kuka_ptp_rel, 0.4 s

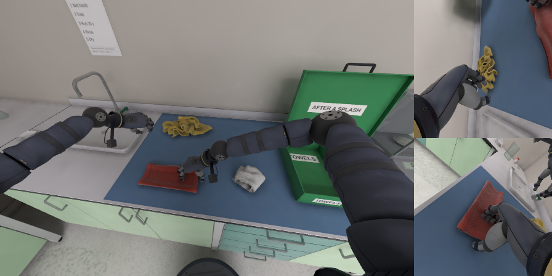R joints 90 26 -118 101 87 -22 -4, 466 26 919, 2 6 -100, 20 98 6, 68, tips 15 5 125, 21 88 125, 4 88 125, -13 87 122, -27 87 110. L joints 75 50 -77 79 99 -41 -63, 688 247 1035, 50 6 -86, -28 95 -10, 26, tips 15 -26 125, 21 -67 125, 4 -67 125, -12 -68 121, -28 -70 109. Torso joints 760. Base. Head -6 43. Camera 132 -8 1477, 73 -7 -68, -10 -100 0

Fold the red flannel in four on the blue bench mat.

R: PTP_REL {A1 -0.50, A2 -0.47, A3 0.48, A4 -0.69, A5 0.85, A6 0.04, A7 -0.71}
R: GRIP(44.7)
R: SET_thumb({thumb_x 1.1, thumb_y 14.3, thumb_z -1.1})
R: SET_index({index_x -0.8, index_y -9.6, index_z -0.1})
R: SET_middle({middle_x 0.2, middle_y -5.6, middle_z -0.5})
R: SET_ring({ring_x 0.0, ring_y -2.0, ring_z 0.0})
R: SET_little({little_x -0.1, little_y -1.6, little_z -0.2})
L: PTP_REL {A1 0.02, A2 0.00, A3 -0.01, A4 0.03, A5 -0.03, A6 -0.01, A7 0.05}
L: GRIP(26.1)
